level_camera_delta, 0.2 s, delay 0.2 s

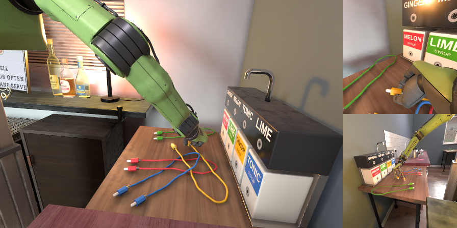R 93 363 653, -24 83 50, 90 0 44, 4, tips 15 33 124, 17 61 125, 6 44 69, -10 40 61. Base. Camera 393, 2 34 94, 100 -5 0

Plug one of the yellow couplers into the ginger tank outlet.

R500472502498493509496t501512496i501487496m500500496r500501496
